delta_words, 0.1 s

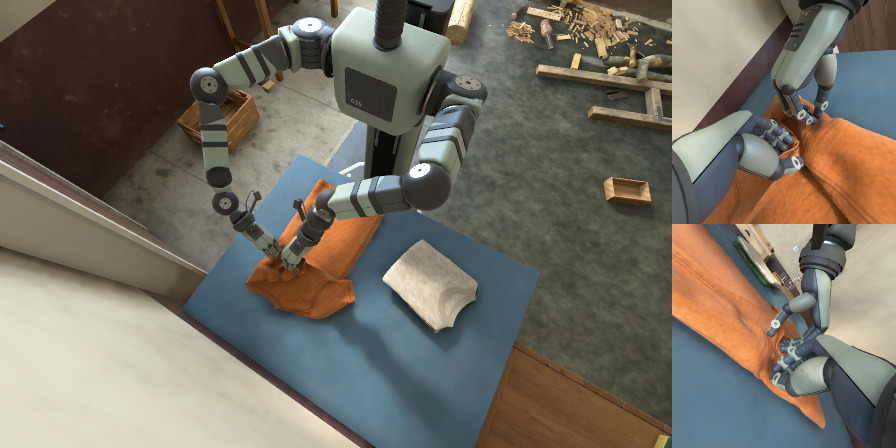R -224 902 285, 22 95 -22, 69 -31 -65, 0, tips 13 35 104, 18 46 105, 3 45 105, -10 41 102. L -165 892 265, -10 99 10, 69 0 73, 19, tips 13 -23 105, 18 -55 105, 3 -55 105, -10 -55 102. Base. Camera 1748, -4 93 37, 100 5 0

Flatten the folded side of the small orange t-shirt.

R down 1 open 1t499498500i500500500m500500500r500500500 L right 0 tipaway 0 close 19t501484496i499508498m500504499r500505500 B500500500
